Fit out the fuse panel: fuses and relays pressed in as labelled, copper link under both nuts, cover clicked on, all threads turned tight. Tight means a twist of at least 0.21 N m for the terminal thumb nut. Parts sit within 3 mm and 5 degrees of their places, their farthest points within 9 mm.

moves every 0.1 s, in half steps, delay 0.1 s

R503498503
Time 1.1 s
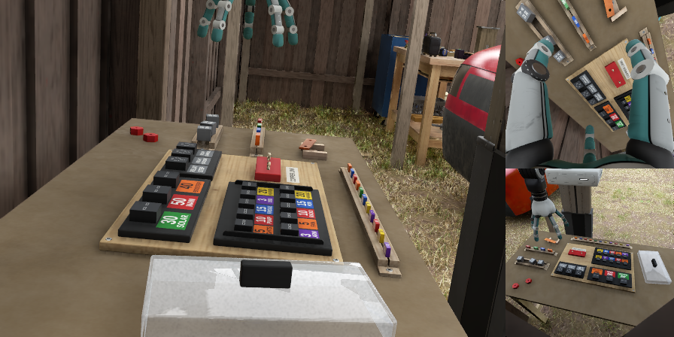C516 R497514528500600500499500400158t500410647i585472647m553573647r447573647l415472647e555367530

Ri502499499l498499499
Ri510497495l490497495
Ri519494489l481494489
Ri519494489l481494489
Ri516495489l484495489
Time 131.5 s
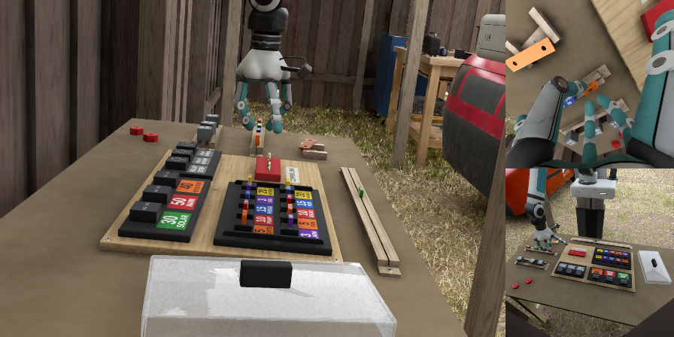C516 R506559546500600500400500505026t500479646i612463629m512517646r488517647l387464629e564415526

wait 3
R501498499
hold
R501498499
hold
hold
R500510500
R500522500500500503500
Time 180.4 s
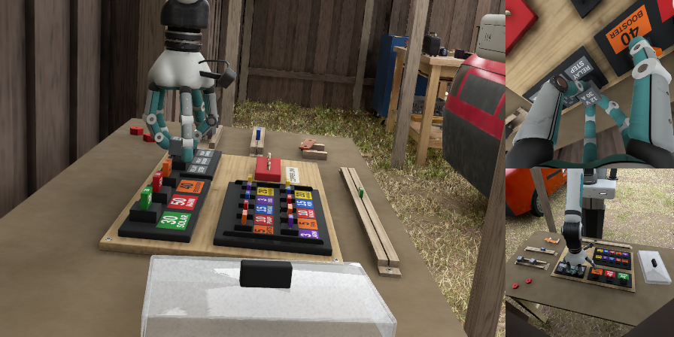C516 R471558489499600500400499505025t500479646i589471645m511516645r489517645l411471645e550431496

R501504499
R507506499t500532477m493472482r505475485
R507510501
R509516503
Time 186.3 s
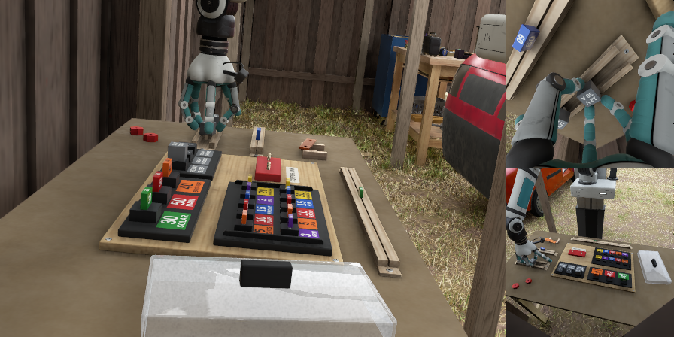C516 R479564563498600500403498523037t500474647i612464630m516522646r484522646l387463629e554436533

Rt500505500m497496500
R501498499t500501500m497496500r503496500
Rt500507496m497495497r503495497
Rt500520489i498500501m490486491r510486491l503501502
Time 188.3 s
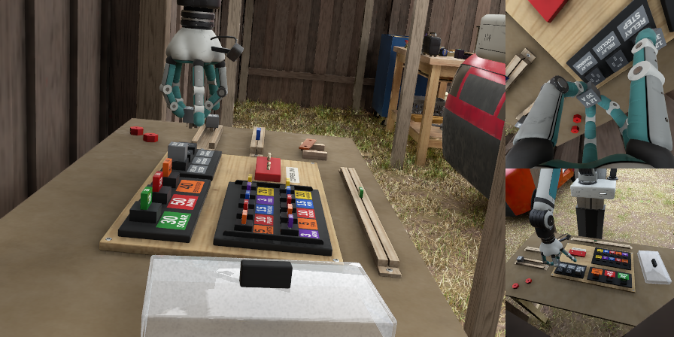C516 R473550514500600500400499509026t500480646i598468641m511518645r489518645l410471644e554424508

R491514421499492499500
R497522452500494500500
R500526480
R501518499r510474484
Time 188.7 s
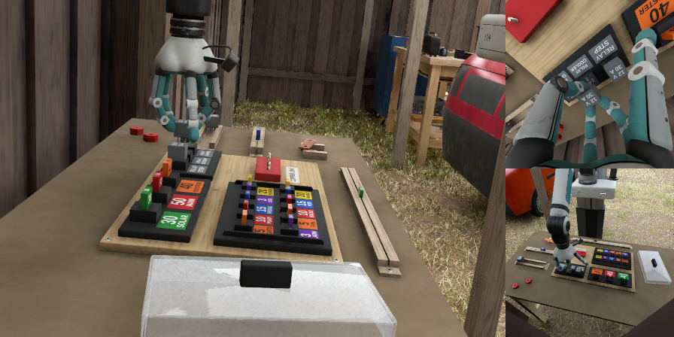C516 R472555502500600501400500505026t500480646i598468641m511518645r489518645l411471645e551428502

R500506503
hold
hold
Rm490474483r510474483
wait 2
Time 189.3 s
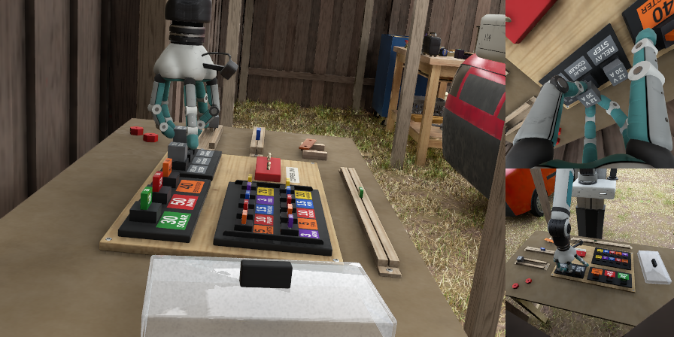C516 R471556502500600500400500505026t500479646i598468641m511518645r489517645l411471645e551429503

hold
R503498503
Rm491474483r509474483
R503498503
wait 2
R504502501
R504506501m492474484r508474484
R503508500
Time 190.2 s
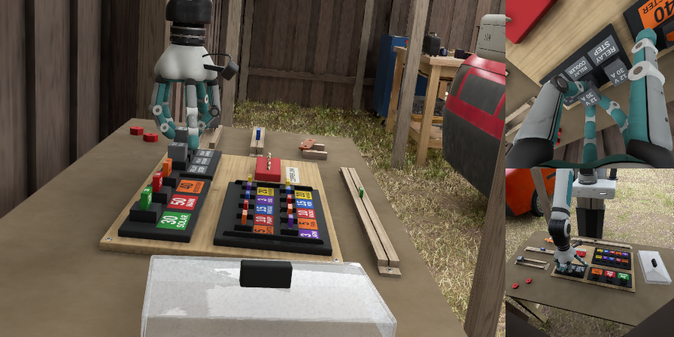C516 R472557502500600500400500505026t500479646i598468641m512517645r489517645l411471645e551429503

R503506500
R504502504
R503500508
R500500506
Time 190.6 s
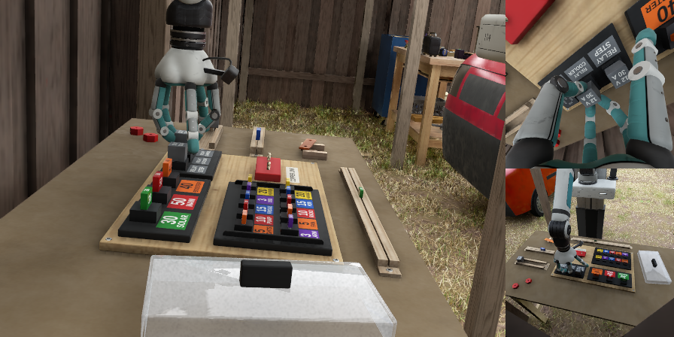C516 R472558502500600500400500505026t500479646i598468641m512517645r489517645l411471645e551430503

R499502499
R501504499r507474484
R506506500
R507510501
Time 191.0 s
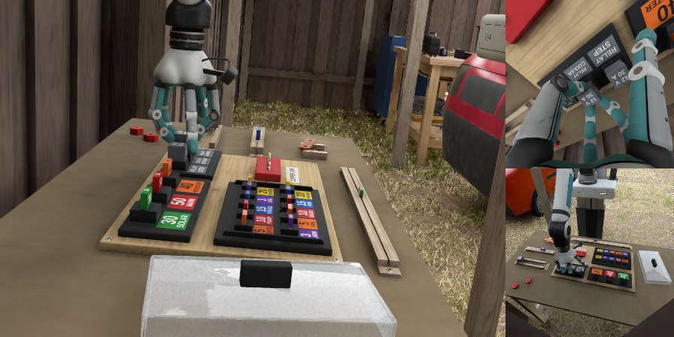C516 R472558502500600500400500505026t500479646i598468641m512517645r489517645l411471645e550430503

R509514503t500531477m493473484r506474484
R509520503
R509524503
R510526501
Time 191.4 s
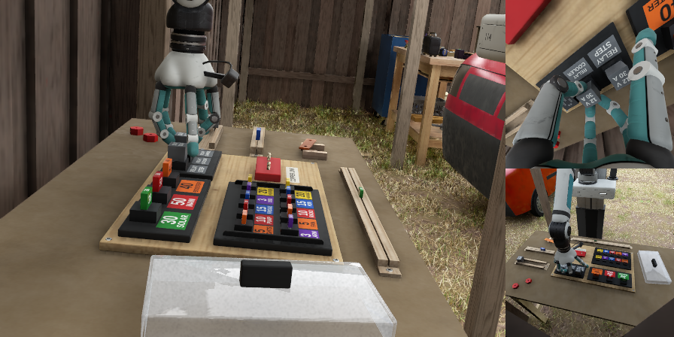C516 R472559502499600500400499505025t500479645i598468641m512517645r489517645l411471645e550431503

R513530501t500531478m484477483r515478484
hold
R511528503
hold
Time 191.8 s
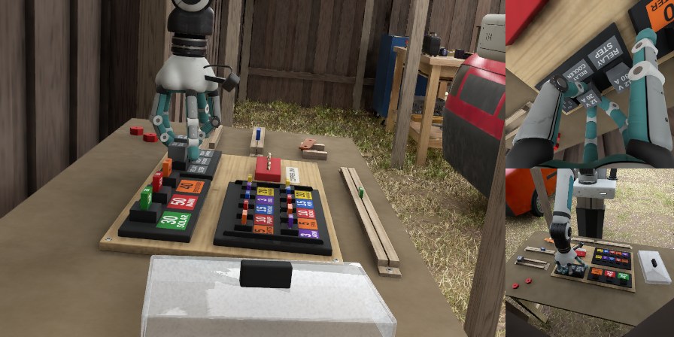C516 R472561502499600500400499505025t500481644i598468641m509519645r491519644l411471645e550432503

hold
R506510503t500516492i501500499m493487493r507487493
R501502501t500499500i501500500m500499500r500499500
R501500501m501500500r499500500
Rm501500500r499500500
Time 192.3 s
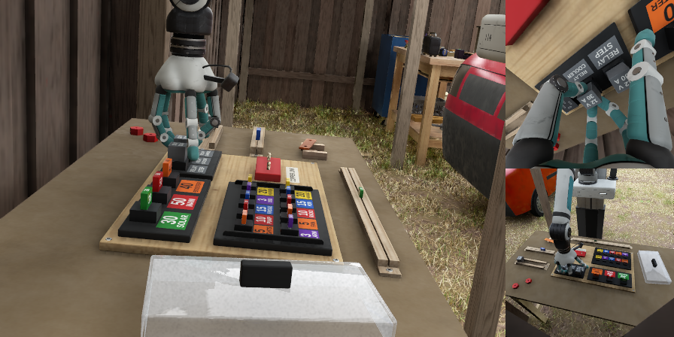C516 R472561502500600500400500505027t500479645i597468642m509519645r491520645l411471645e550432503

R503500503t500500499m501500499r499500499
R503498503i499500501m501501500r499501500
R503494503t500496500i500500501m504504500r496504500l498500499
R503488503t500493501i507498495m507505501r493505501l488496493
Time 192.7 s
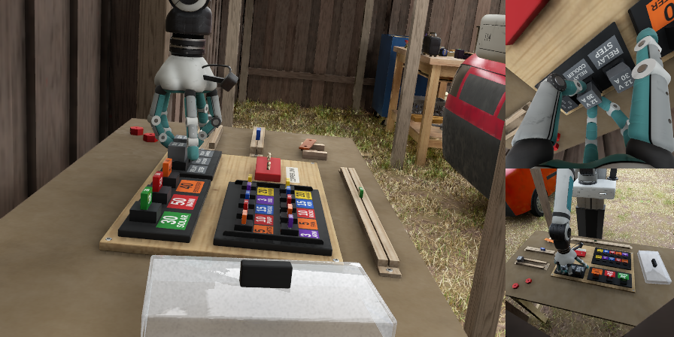C516 R472561502500600500400500505031t500477644i598468641m511522645r490521645l411471645e550431503

R503472503t500492502m507504501r492504502l487496492
R501458507i512496490m505502501l487496492
R505452532500498500500t500498501i509497493r497500501l488496491
R509458565500496500500l491497493
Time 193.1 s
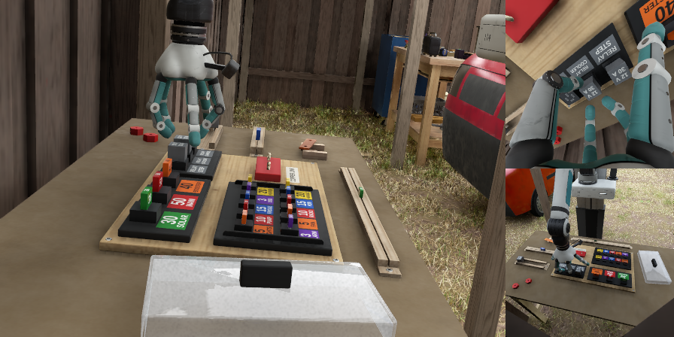C516 R472553505500600500400500504045t500470646i607465635m517525646r482525646l397467637e552427504

R511474595500496500500i506498494l492497494
R513490607500496500500
R514498612500494500500l496499497
R514498612500494500500
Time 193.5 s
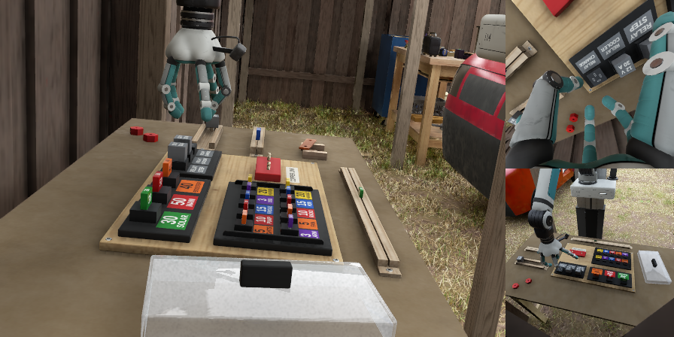C516 R474550526500600500400500501045t500470646i612464630m518525646r482525646l388464630e554424514

R514500612500494500500
R513500610501494501500
R513498610501496501500
R513498610501496501500
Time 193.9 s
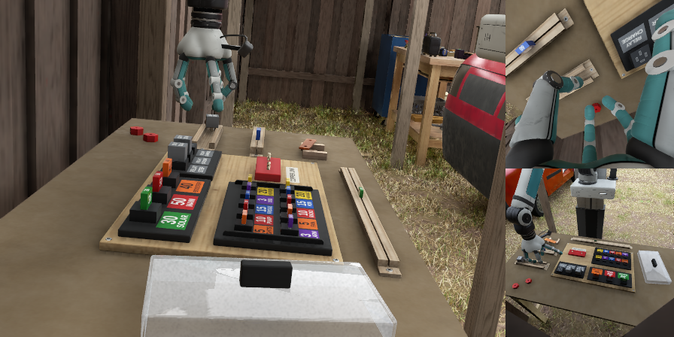C516 R477550550499600500400499496045t500470646i613464629m518525646r482525646l387464629e556426526

R514500612500494500500
R514500612500494500500
R513502610501494501500
R512512602
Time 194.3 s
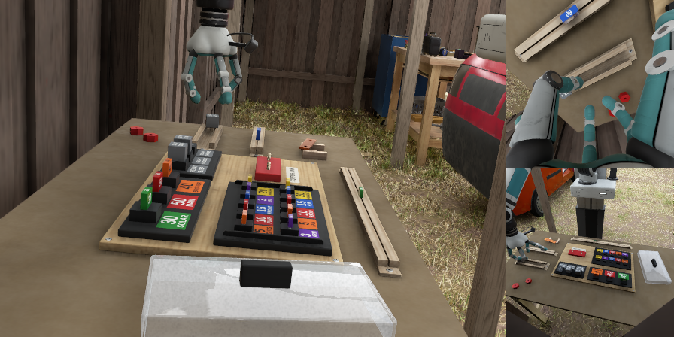C516 R479551574499600500400499492045t500470646i613464629m518525646r482525646l387464629e557432537

R509538573501496501500
R508560541
R503558514
R501542504
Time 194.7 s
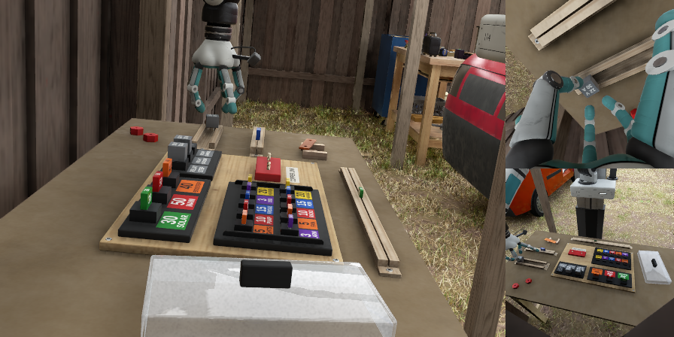C516 R480561585499600500400499490045t500470646i613464629m518525646r482525646l387464629e556442544

R501522499
hold
R501498499
hold
hold
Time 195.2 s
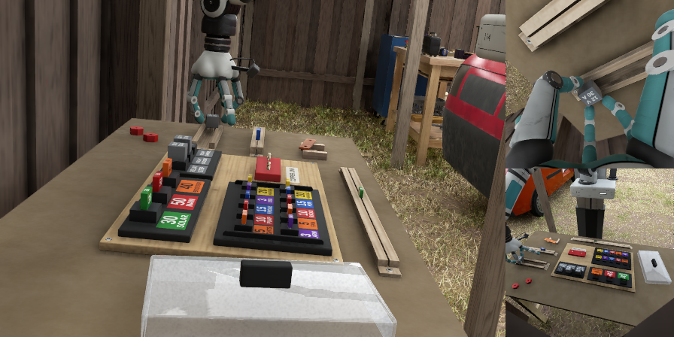C516 R480564585499600500400499490045t500470646i613464629m518525646r482525646l387464629e555444544

hold
hold
hold
R503498497
R501498496
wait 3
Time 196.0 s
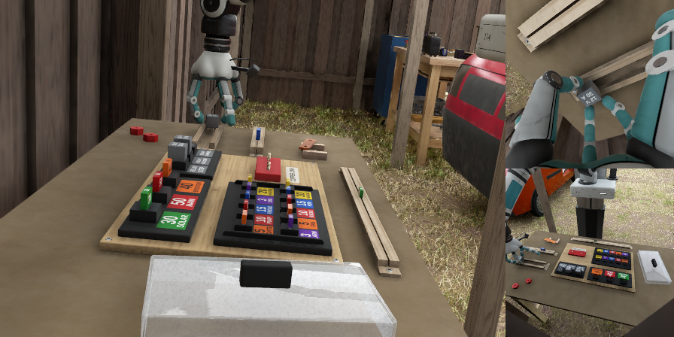C516 R480564584499600500400499490045t500470646i613464629m518525646r482525646l387464629e555444544

R501498499t500503500m499498500r502498500
Rt500504500m498497500r503496500
Rt500504500
R501498499499498501500t500504500m498497500r503496500
Rt500504500m498497500r503496500
Rt500504500m498497500r503496500
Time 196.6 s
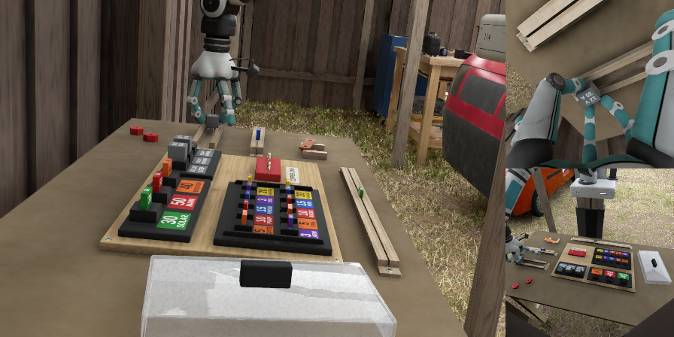C516 R480564584498600500401498490036t500475646i613464629m515522646r485521647l387464629e555444544

Rt500504500m498497500r503496500
Rt500499500m498496500r500499500
Rt500499500m498496500r500500499
Rt500507497i499500501m497496498r504494497
R501494499t500522489i497501503m491488492r511484491l503501502
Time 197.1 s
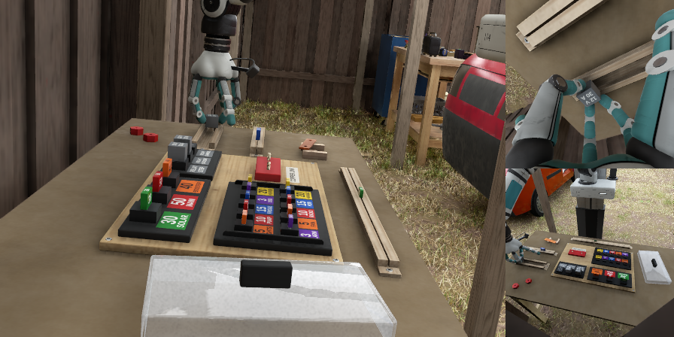C516 R480564584498600499401498490031t500475647i613464629m513518647r487519647l387464629e555444544

R501486499t500532479i495502505m485480484r517477483l506502505
R503468500t500533477i494502505m485477482r517475481l506502505
R503450497i494502505r516474481l506502505
R501428490i494502505m487477484r514473481l506502505
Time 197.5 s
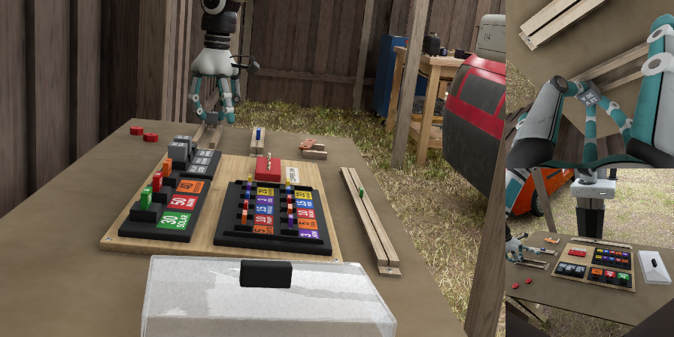C516 R480560584498600500401498490025t500479646i608465634m510518645r490518646l393465634e557440543

R500418477501502499500i494502505l506502505
R497436443501504499500i494502504m488477484l506502504
R492466408499506499500i494502504l507502504
R489486388499506499500i493502504r513473481l505501503
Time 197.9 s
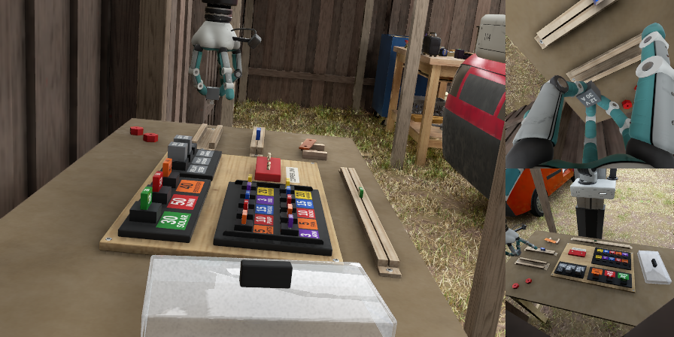C516 R479547576498600500400498491025t500479646i601468639m510517645r490517646l400468639e558429536

R487494387499506499500i493502504l506502504
R490498387500508500500i493502504l506502503
R492498388500508500500
R489496388500506500500i495501502m489477485r512472481l502501501
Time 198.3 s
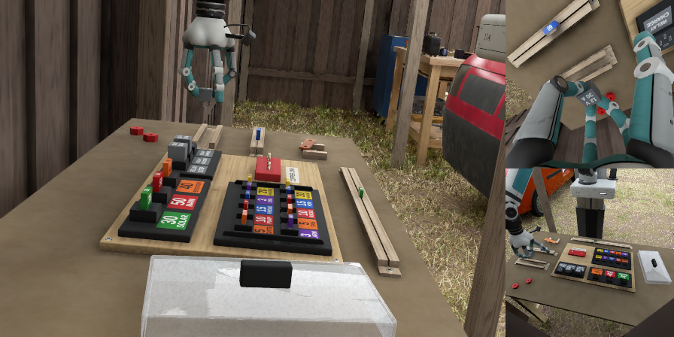C516 R476546552499600500400499497025t500479646i593470643m510517645r490517646l407470644e557424525

R489498388499506499500l503501501
R489498388499506499500
R490502393499506499500m490476485
R493520410499506499500
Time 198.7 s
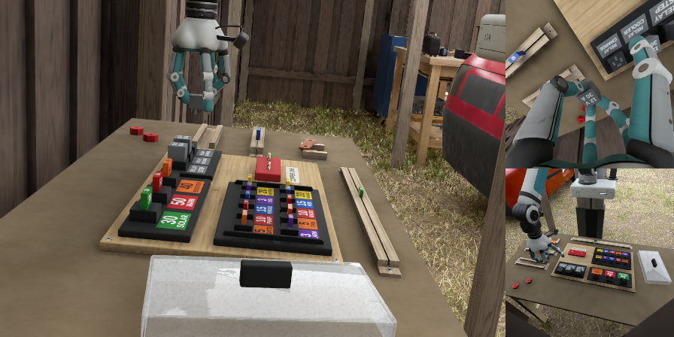C516 R474546528500600500400500502025t500479646i589471645m510517645r489517646l411471645e555423514

R495540434500506500500
R497544466m491476484r511472480
R500536489
R503520500
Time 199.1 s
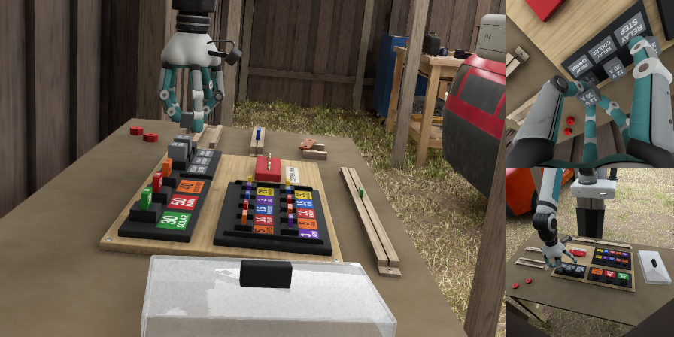C516 R472554516500600501400500505025t500479646i589471645m511517645r489517646l411471645e552428509

R503508503
hold
hold
Rm492476485r510471480
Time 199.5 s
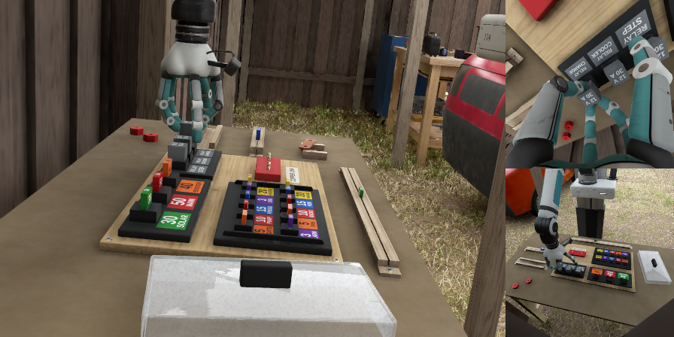C516 R472556516500600500400500505025t500479646i589471645m511517645r489517646l411471645e551429509

R501498501
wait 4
Rm493476486r509471481
R503498503
hold
hold
hold
R503502500503498500500
R503506500m494476486
R503506500503498500500
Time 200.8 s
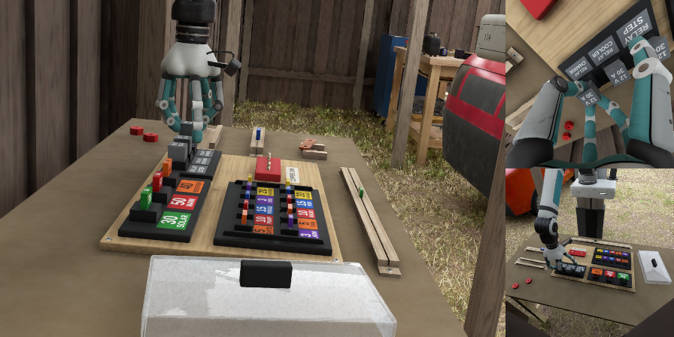C516 R473557516500600501400500504025t500479646i589471645m511517645r489517646l411471645e551429509

R501504501
R501502504
R501502507m495476487r508470481
R499504504
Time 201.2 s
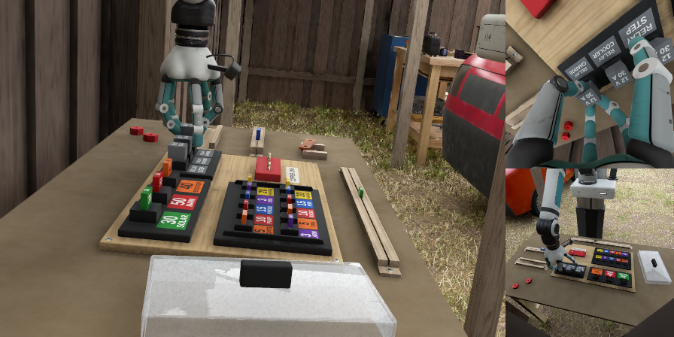C516 R472557516500600502400500503025t500479646i589471645m511517645r489517646l411471645e551430509

R499504499
R503504497
R507506499
R508510500
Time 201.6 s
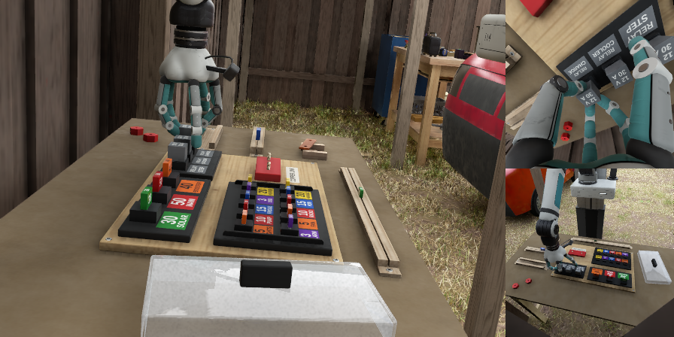C516 R472558516500600502400500503025t500479646i589471645m511517645r489516646l411471645e551430509

R510516501t500532477m496477487r507470481
R510520501
R510524501
R511526500
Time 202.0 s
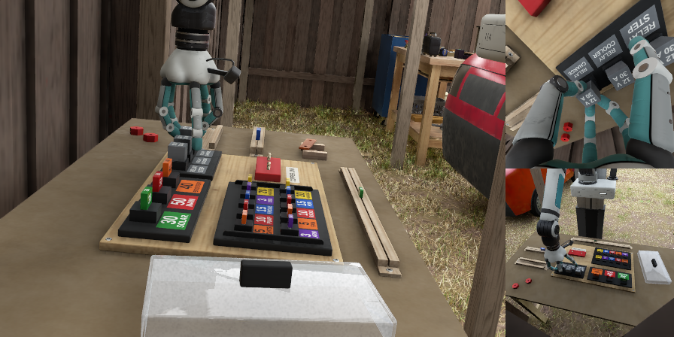C516 R472559516499600502400499503025t500479646i589471645m511517645r489516645l411471645e550431509

R513530501m486479484r517476482
R514530500
hold
hold
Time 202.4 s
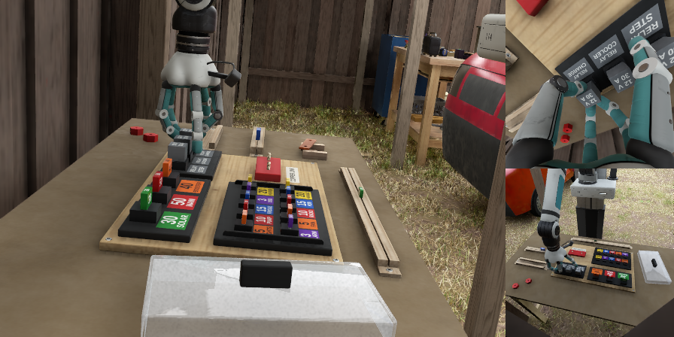C516 R472561516499600503400499503024t500480644i589471645m508518644r492518645l411471645e550431509

R507510501t500523486m491482489r511480487
R503502500t500508496m497493497r504492496
R501500501t500499500m500499500r499500500
Rm501500500
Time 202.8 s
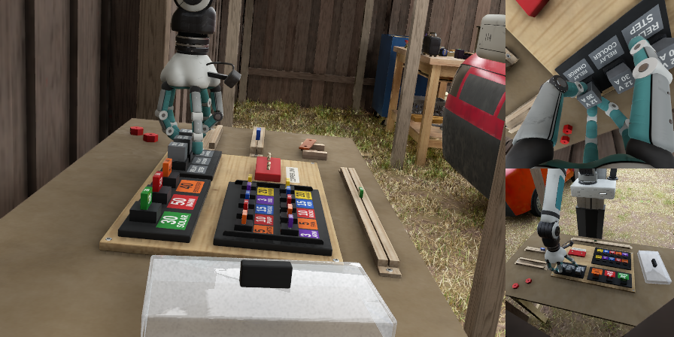C516 R472561516500600502400500503025t500479645i589471645m508519645r492519646l411471645e550432509

R504500501t500500499m501501500r499500500
R504498501r499500500
R504494501t500500499m501501500r499501500
R503488500
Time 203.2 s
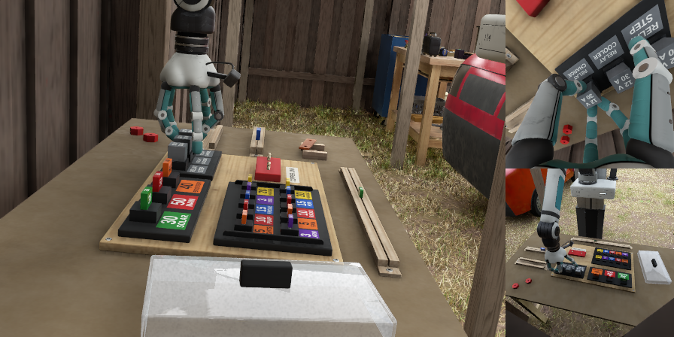C516 R472561516500600502400500503029t500478645i589471645m509521645r491520646l411471645e550431509

R503476500m501500499r499500499
R507462504m501499499
R523454517499504501500
R544456532500506500500t500499501i506498497m501499500r498500500l494498497
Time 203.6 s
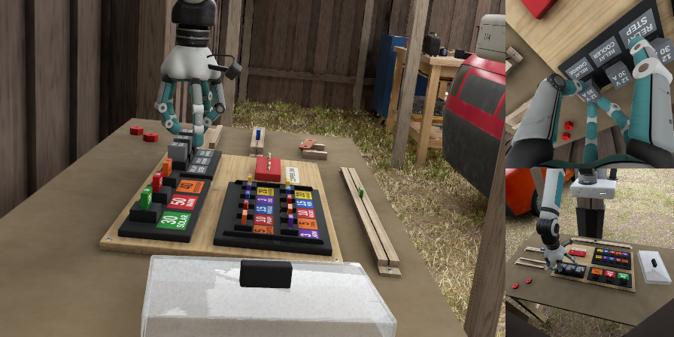C516 R473555516500600502400500504030t500478644i589471645m510521644r490521645l411471645e553426510

R567472546500508500500t500498502i513496493m503500502r496501501l487496493
R580490556499508499500t500497502i513496492m504501502r496501501l487496492
R586498558499508499500i513496492r496501501l487496492
R584500560500508500500t500498501i512497491m502501501l489496492
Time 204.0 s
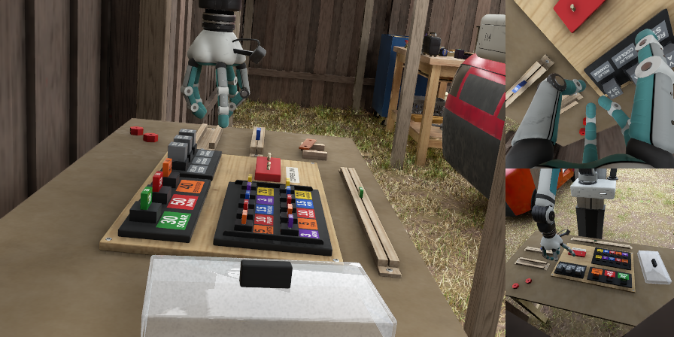C516 R488550526500600502400500509034t500475646i600467639m513521646r487521646l400468639e561415515

R586500558500510500500i509497493m502501501l491497493
R586498558499510499500i506498494l493498494
R586498558499510499500
R586498558500508500500l497499497
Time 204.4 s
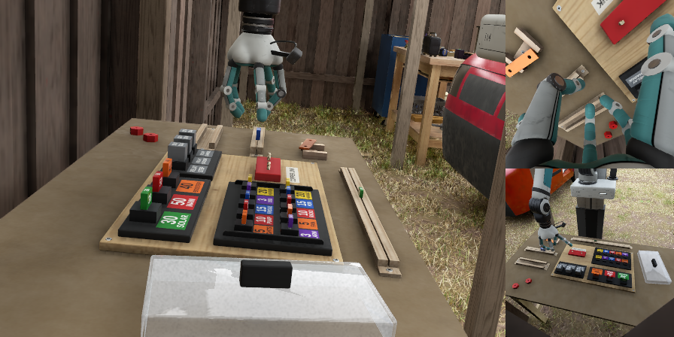C516 R505550539500600501401500516037t500474647i611464631m515522647r485521646l389464631e569408522

R586500558500508500500i502500499
R584500557499510499500i501500500
R583506556499510499500
R578518551500508500500
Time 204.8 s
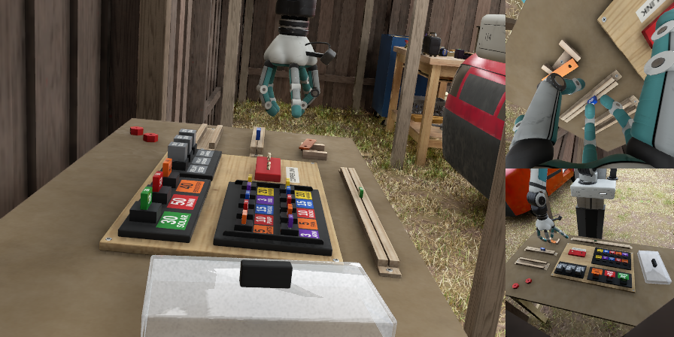C516 R523551551500600500403500523037t500474647i613463629m515522647r485522646l387464629e576403529

R554540536500506500500
R528556517
R511552506
R504536501
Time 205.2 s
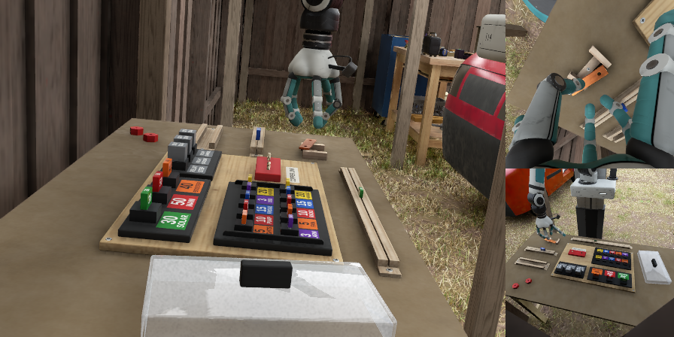C516 R533560557500600499404500526037t500474647i613464629m515522647r485521646l387464629e574408535

R500518500
R501506499
R501500499
hold
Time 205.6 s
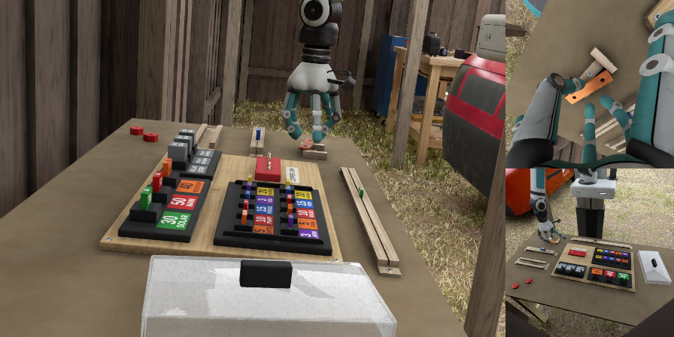C516 R533564557500600500404500526037t500474647i613464630m515522647r485521646l387464629e573410535

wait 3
R501508501m500499500r500499500
R503518503500502500500
R503520503
R503516500
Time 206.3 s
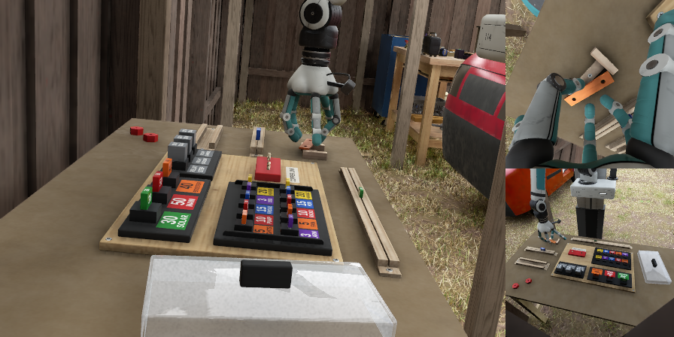C516 R533566558500600500404500527036t500474647i613464630m516521647r485521646l387464629e571412537

R501510499
hold
hold
R501500501
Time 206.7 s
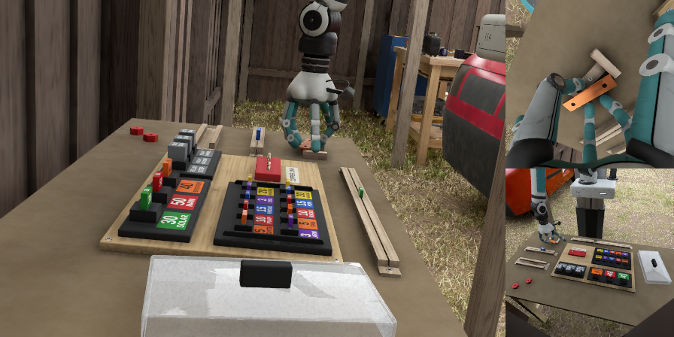C516 R533568558500600500404500527036t500474647i613464630m515521647r485521646l387464629e570413537

hold
hold
R501498499
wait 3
R503498497
R503498494
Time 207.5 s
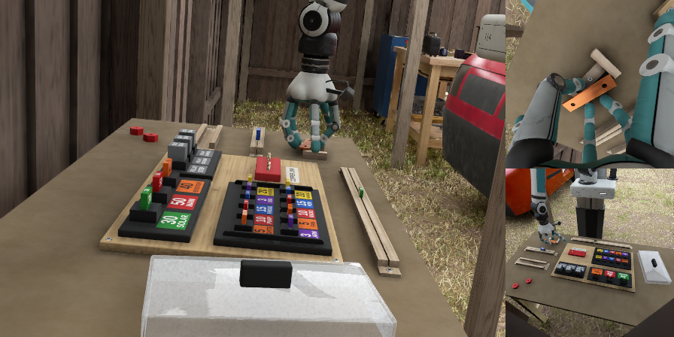C516 R533569557500600500404500527036t500474647i613464630m515521647r485521646l387464629e570413537

hold
hold
hold
Rt500504500m498497500r502498500
Rt500505500m497496500r503497500
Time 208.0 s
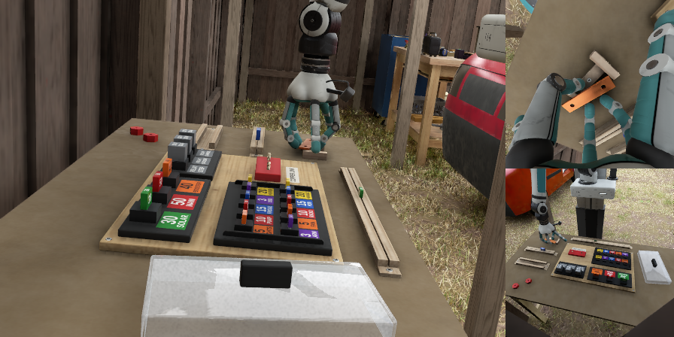C516 R533569557500600500404500527035t500474647i613464630m515520647r485521646l387464629e570413537

Rt500505500m497496500r503496500
Rt500505500m496496500r499500500
Rt500505500m497496500
R501500499t500505500m497496500
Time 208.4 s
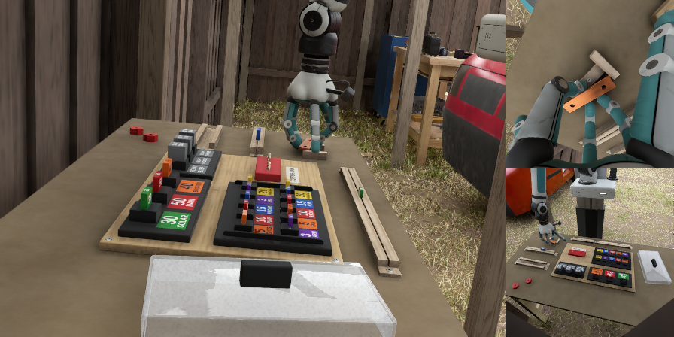C516 R533569557500600500404500527026t500481647i613464630m511516647r486520647l387464629e570413537

Rm499499500
Rt500503498m498497498r503496499l501500501
Rt500505497i496501503m497495497r504495498l504501504
Ri494502505l506502505
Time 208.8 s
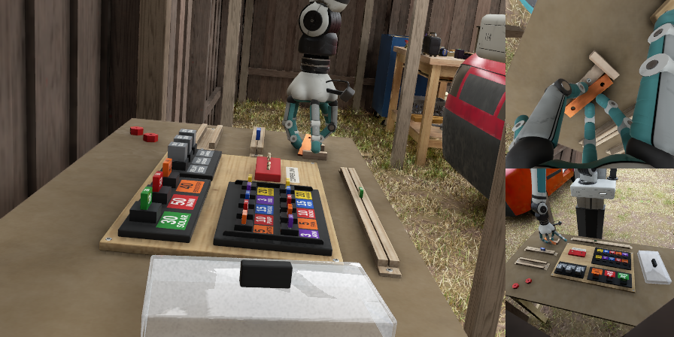C516 R533569557500600500404500527023t500482647i612464630m510515647r487519646l388464630e570413537

Rt500505497i494502505m497495497l506502505
Ri494502505m497494497r501497499l506502505
Rt500505498i494502505l506502505
Ri494502505l506502504
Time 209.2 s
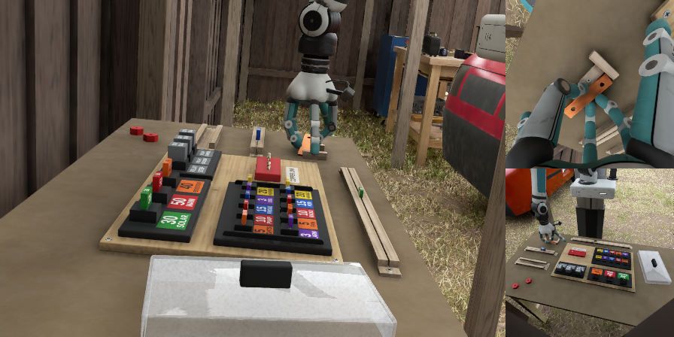C516 R533569557500600500404500527021t500483646i604466636m510515646r489518646l395466636e570413537

Ri495501503l506502504
R503496500i498501501m498495498l506502504
R503492500l505502503
R503482500i498501501
